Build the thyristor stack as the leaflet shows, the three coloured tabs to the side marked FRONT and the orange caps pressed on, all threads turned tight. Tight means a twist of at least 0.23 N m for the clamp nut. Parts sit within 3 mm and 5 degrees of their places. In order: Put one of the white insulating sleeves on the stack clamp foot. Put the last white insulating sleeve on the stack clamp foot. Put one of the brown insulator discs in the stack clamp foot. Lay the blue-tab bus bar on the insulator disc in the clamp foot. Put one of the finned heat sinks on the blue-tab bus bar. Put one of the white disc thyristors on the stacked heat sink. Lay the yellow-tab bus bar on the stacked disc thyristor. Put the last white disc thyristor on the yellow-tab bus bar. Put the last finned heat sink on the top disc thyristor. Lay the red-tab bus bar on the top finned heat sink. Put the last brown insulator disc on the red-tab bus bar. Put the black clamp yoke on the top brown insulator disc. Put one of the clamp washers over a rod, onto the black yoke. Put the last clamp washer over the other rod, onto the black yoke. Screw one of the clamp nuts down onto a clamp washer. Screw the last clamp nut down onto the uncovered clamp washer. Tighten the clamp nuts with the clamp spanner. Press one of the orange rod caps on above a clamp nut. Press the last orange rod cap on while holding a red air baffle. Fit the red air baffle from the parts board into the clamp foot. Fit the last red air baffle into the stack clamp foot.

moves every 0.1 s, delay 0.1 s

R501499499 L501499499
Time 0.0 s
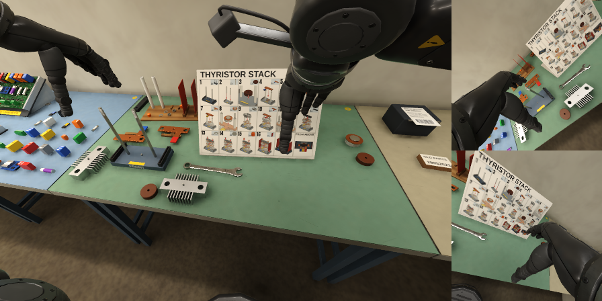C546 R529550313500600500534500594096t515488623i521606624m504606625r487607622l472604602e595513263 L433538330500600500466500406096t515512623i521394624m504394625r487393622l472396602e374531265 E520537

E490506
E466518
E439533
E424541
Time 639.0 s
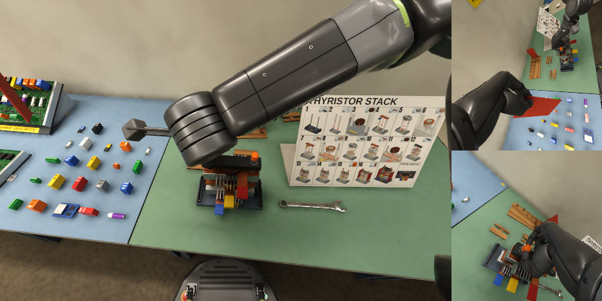C552 R494584311500600500507500600005t518532606i518560609m507545564r490542558l478541552e564503297 L402523323500600500413500450000t515461624i520448626m504449624r488453622l473451609e374529260 E500548

hold
Rt500501499i500498499
Rt500500499i500499500
Rt500499500i500501500
Rt500498500i500502499
R501498499t500497500i500502499
Rt500496501i500503499
Rt499495500i499506500m500499504r500500502l500499502
Rt499497500m500499507l501498503
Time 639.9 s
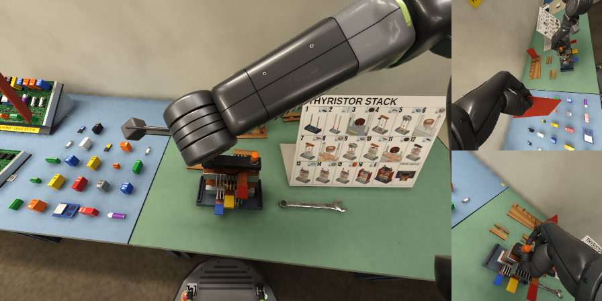C552 R494584311500600500507500600010t518529607i518563608m507545564r490542558l478541552e564503297 L402524323500600500413500450000t515461624i520448626m504449624r487453622l473451609e374529260 E500548

Rt500499499m500499507r500499506l500498506
Rm500500506
R501494499r500499505l500500503
R501485499l501500502
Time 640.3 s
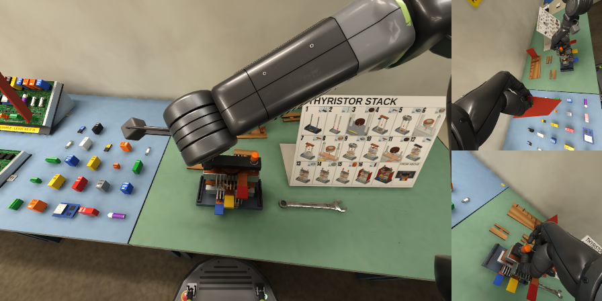C552 R494584311500600500507500600014t517526606i517568608m507544572r490541563l478539558e564503297 L402524323500600500413500450000t515461624i520448626m504449624r487453622l473451609e374529260 E500548

R501476499m500500501
R501471499
R501473499r500500501
R501479499
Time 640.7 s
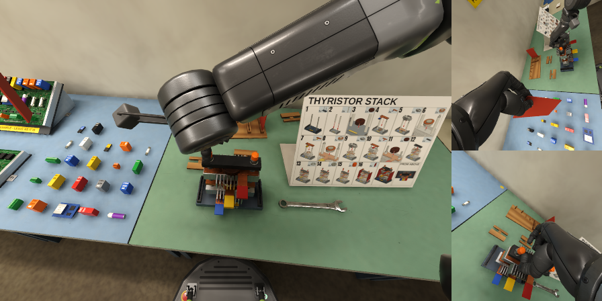C552 R494576311500600500507500600014t517526606i517568608m507544574r490540565l479539559e566500295 L402524323500600500413500450000t515461624i520448626m504449624r487453622l473451609e374529260 E500548

R501487499
hold
hold
hold
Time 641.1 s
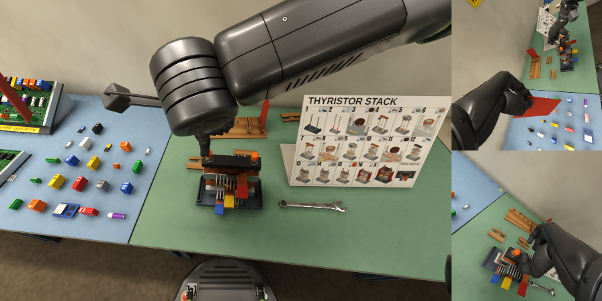C552 R494571311500600500507500600014t517526606i517568608m507544574r491540566l479539559e568498293 L402524323500600500413500450000t515461624i520448626m504449624r488453622l473451609e374529260 E500548

hold
Rt500498504i500503505m499500505r500500501
Rt500488514i500515515m499502521r500498512l500499504
Rt500475518i500529516m498523542r498511540l500501526
Rt499468513i503533509m498555545r496545554l497524546
Rt500474504i505522501m499554530r496561543l492558541
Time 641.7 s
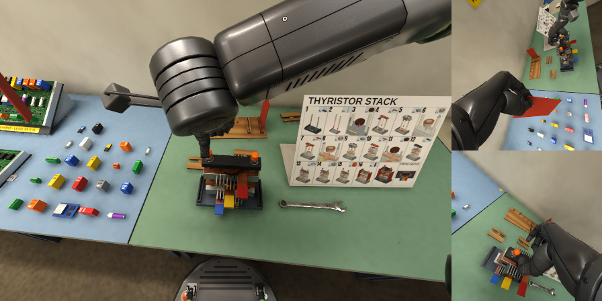C552 R494571311500600500507500600034t518515619i516583623m505546595r490538581l479537566e568498293 L402524323500600500413500450000t515461624i520448626m504449624r487453622l473451609e374529260 E500548

Rt498486499i504509499m500538510r499552518l492563518
Rt498493499i502503500m500519501r501524501
Rm500509500r501514498l500514495
Rl501504498
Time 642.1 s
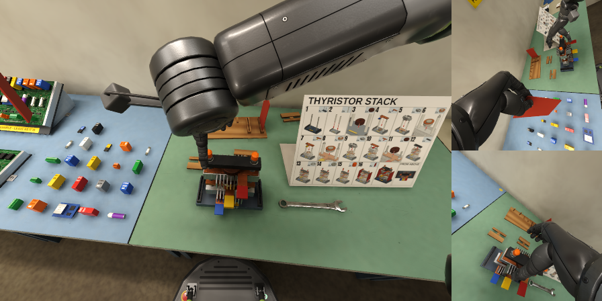C552 R494571311500600500507500600096t515489623i521606624m504603626r488599623l471600604e568499293 L402524323500600500413500450000t515461624i520448626m504449624r488453622l473451609e374529260 E500548

Rt500499500r500506499l501502499
Rl500503498
Rl500502499
R501497500t500507502i500494502m500498500r500498500l499500500
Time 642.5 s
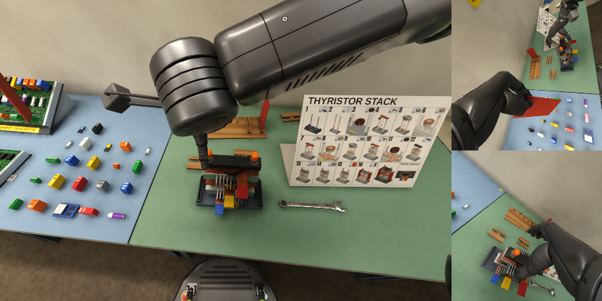C552 R494571311500600500507500600096t515488623i521606624m504606626r488607622l472603603e568499293 L402524323500600500413500450000t515461624i520448626m504449624r487453622l473451609e374529260 E500548

R502488501500501500500t500512501i500488501m500492499r500492500l500495503
R505479504501503501500t500511501i500486501m500489500r500489500l500492504e504491492
R512480514502509502500t500511500i500489500m500488500r500489500e508492492
R519489524503515503500t500511500i500491500m500487501r500489500l501493503e509497496
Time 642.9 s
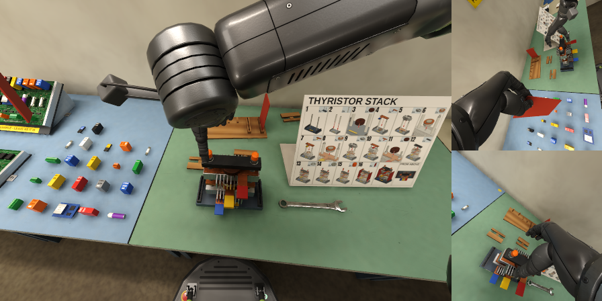C552 R494567312500600500509500600083t515498625i521594626m504599625r488599622l472599605e569497292 L402524323500600500413500450000t515461624i520448626m504449624r487453622l473451609e374529260 E500548

R525501532503520503500t500512500i500489500m500488500r500489500l500493503e508503501
R526507534503521504500t500513500i500490500m500488500r500489500l500489503 Lt499479491i500517492m500504497
R526510534503521504500t500511500i500490500m500488500r500489500l500485502
R526510534504521504500t500510500i500488500m500488500r500488500l500487500 Li500518492
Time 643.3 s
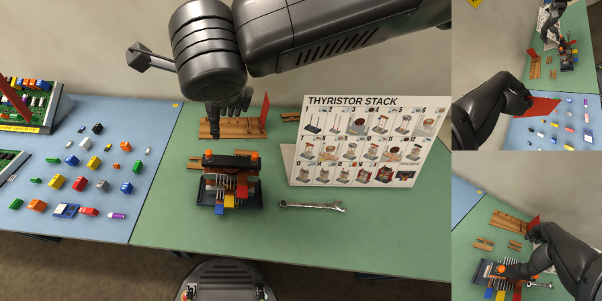C552 R502566322496600504531497595057t515511625i521582626m504584626r488586622l472590609e572497291 L402523323500600500413500450000t515461624i519448626m504449624r488453622l473451609e374529260 E500548

R526510534504521503500t500509500i500488500m500488500r500488500l500490499 Li502521490r500502499
R526510534504521503500t500509500i500487500m500487500r500488500l500490499 Li502520491
R526511533503521504500t500510500i500493500m500494500r500489500l500489500e499510507 Lt499478491i498514494
R526511533504521504500t500503500i500495500m500494500r500494500l500494500
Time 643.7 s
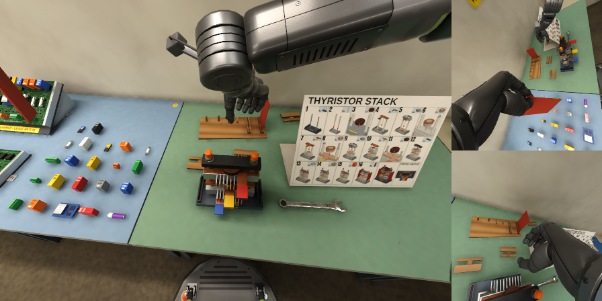C552 R512571338493599511559495581028t515524625i521566626m504567626r488570622l472572609e575502295 L402523323500600500413500450000t516462624i521449625m504450623r487452622l473451609e374529260 E500548

R525510533504521504500t500504500r500496500l500496500
R525510533504521503500t500502499i500497499m500498499 Li499516493m500503499
R526510534503521503500t500507498i500496499m500497499
R525510533504521504500t500501500i500499500m500499500
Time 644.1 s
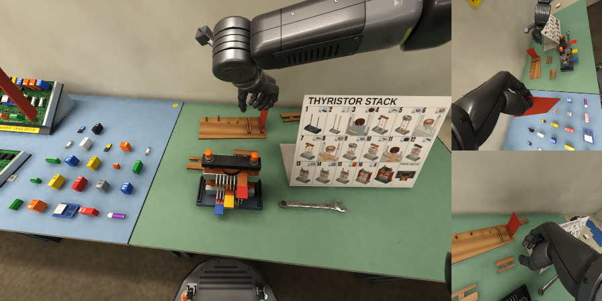C552 R522575351492598517579496561019t515529624i521562625m504564625r488564622l472567609e575507298 L402524323500600500413500450000t516461624i521448626m504449623r487452622l473451609e374529260 E500548

R525510533504521504500t500500501i500502500e494514509
R525510533504521504500m500501500e492514509
R525510533504521503500e492518510
R525511533504521504500e494526513
